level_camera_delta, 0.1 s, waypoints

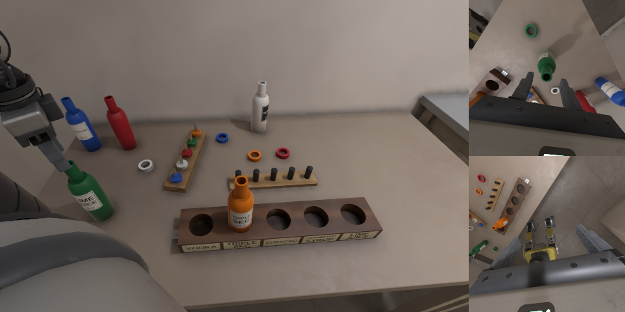R 324 0 93, 0 100 0, 81 0 -59, 110. L -340 310 311, 0 100 0, -63 0 77, 52. Base. Head 36 45. Camera 1302, 0 71 71, 100 0 0

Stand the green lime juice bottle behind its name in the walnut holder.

R500500499 L501512500499500501500 B500500500 E499500
